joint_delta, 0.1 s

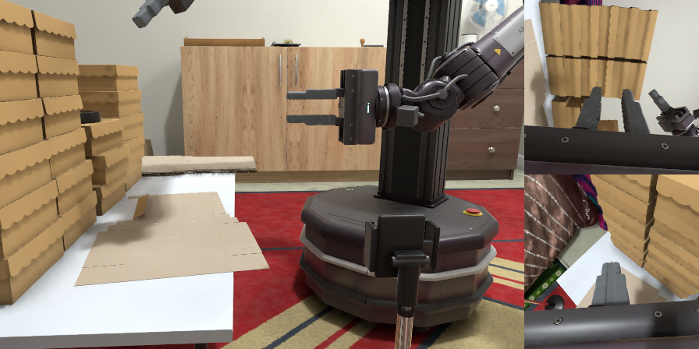R joints 77 45 -93 91 -32 -33 -63, 680 -165 717, 73 11 -67, 6 -99 -10, 0. L joints 15 27 -41 64 -8 36 -64, 589 91 575, 69 -73 -1, 0 0 100, 24. Torso joints 519. Camera 1114 491 616, -73 -65 -22, -66 75 0

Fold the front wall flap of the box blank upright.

R502501505501493501502501 L496505505512497493501500 T475
